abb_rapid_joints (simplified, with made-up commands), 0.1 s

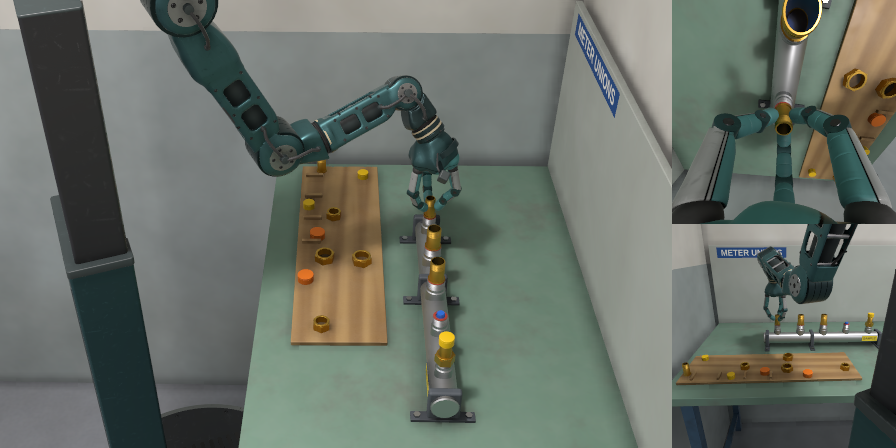R joints -3 19 89 -29 -80 -135, 536 -29 956, 0 0 -100, -71 71 0, 15, tips 0 -16 152, 14 8 152, -14 8 152. Torso joints 811. Base. Camera -158 -1288 1960, 29 75 -60, 93 -36 0
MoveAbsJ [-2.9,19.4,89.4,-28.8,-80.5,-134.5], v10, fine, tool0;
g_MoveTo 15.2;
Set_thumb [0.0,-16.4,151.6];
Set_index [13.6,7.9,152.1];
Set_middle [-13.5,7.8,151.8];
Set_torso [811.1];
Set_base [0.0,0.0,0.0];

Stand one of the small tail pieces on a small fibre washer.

MoveAbsJ [-2.8,19.4,88.9,-28.8,-80.1,-134.3], v20, fine, tool0;
g_MoveTo 0.1;
Set_thumb [0.0,-7.3,147.3];
Set_index [1.2,1.2,145.5];
Set_middle [-2.6,1.4,146.0];
Set_base [0.2,0.0,0.0];
